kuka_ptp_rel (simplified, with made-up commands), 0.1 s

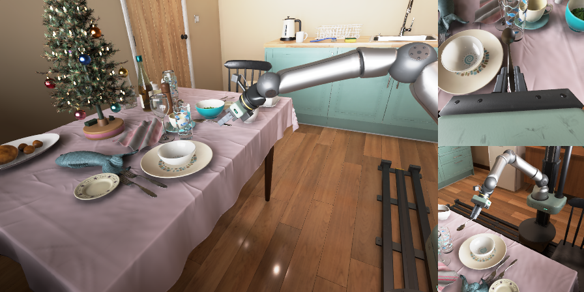R joints 44 49 63 80 -73 31 -142, 794 -82 116, 77 1 -64, 1 -100 0, 12. Torso joints 283. Base. Camera 376 623 455, 47 -75 -47, -86 -50 -7

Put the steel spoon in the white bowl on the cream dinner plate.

PTP_REL {A1 -2.96, A2 -1.07, A3 -1.41, A4 -0.07, A5 -0.50, A6 1.45, A7 3.06}
GRIP(0.0)
